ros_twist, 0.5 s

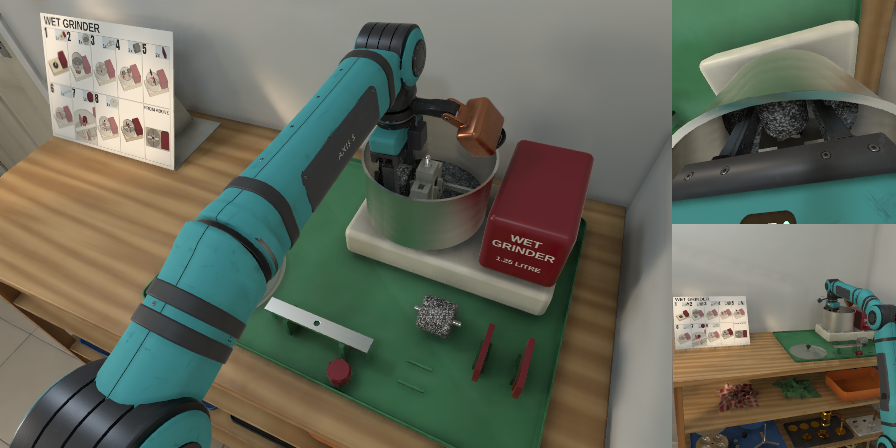R 846 178 127, 2 -9 -100, 97 26 0, 66. Base. Camera 383 -163 667, 43 50 -75, 67 -74 -10

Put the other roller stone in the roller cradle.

twist: {linear: {x: -0.012, y: -0.013, z: 0.111}, angular: {x: 0.00, y: 0.00, z: 0.00}}
gripper: {position: 0.066}
cmd_vel: {linear: {x: 0.000, y: 0.000}, angular: {z: 0.000}}
